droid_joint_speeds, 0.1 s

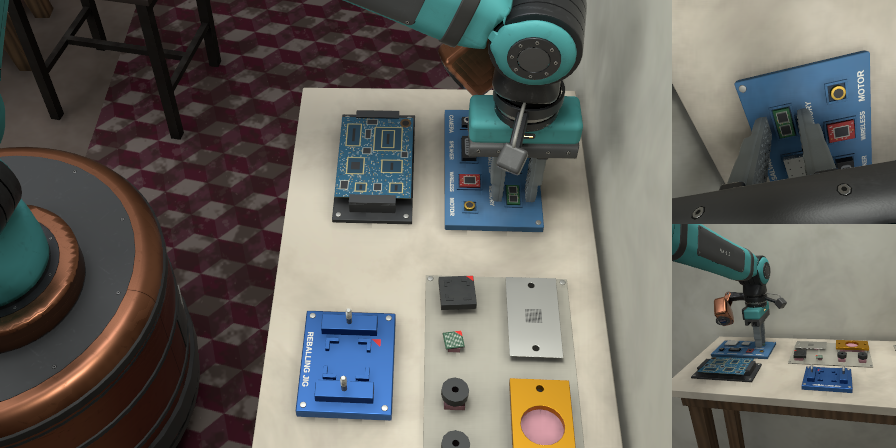R joints -16 18 91 0 70 -98, 796 216 23, 0 0 -100, -91 -42 0, 25. Camera 990 -457 799, -34 54 -77, 87 49 -5

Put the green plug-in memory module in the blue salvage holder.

[0.00, -0.02, -0.04, 0.00, 0.06, 0.00, 0.77]
